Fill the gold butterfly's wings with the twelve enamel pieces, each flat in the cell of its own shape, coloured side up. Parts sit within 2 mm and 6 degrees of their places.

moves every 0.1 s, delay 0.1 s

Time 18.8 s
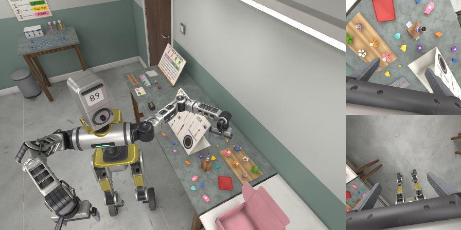C547 R419711312500600500401500486110e369672361 L577771449500600500408500540110e515724486

L500475500500499500460e503492497
L500460501500499500476e502475497
L500449501500499500500e501461495
L500444500500499500500e499455492
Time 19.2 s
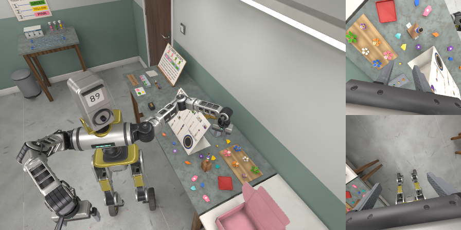C547 R420711312500600500401500486110e369673361 L577760449500600500408500539046e516719486

L500443500500499500500e498458490
L500446501500498500500e498461488
L501458502e500471488
L501497502500498500500
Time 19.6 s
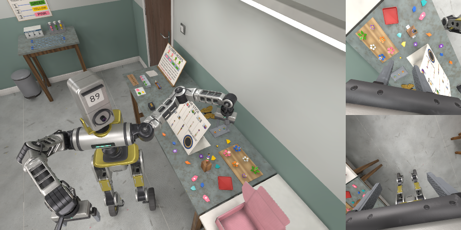C547 R419711312500600500401500486110e369673361 L577735449500600500407500537046e515701482

L501539502
L501558502500498500500
L500559501
L500558500500498500500
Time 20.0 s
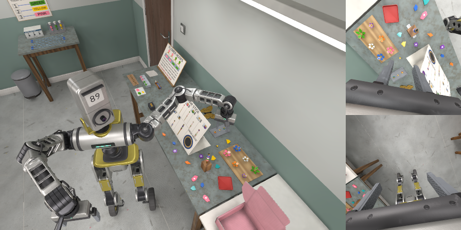C547 R420711312500600500401500486110e369673361 L577746450500600500406500535046e514704483

L500558499500498500500
L500559499e503522503
L500559500500498500500
L500558500
